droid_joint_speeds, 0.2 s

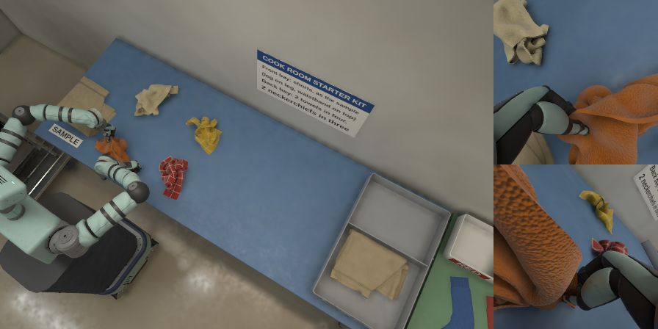R joints 91 38 -96 110 89 -110 165, 470 -95 14, -6 -2 -100, 84 -54 -4, 0, tips 12 29 105, 18 40 105, 4 43 106. L joints 91 43 -82 85 116 -93 91, 518 93 74, -55 -2 -84, -84 -3 55, 0, tips 13 -33 106, 19 -44 106, 3 -41 106. Torso joints 221. Base. Camera 312 -924 1707, 27 21 -94, 55 -83 -2

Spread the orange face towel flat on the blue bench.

[0.06, 0.03, 0.02, 0.02, 0.07, -0.02, -0.02, 1.00, 0.000, 0.000, 0.000, 0.000, 0.000, 0.000, 0.000, 0.000, 0.000, 0.03, 0.04, 0.01, 0.07, -0.03, 0.01, 0.05, 1.00, 0.000, 0.000, 0.000, 0.000, 0.000, 0.000, 0.000, 0.000, 0.000, 0.000, 0.000, 0.000, 0.00]
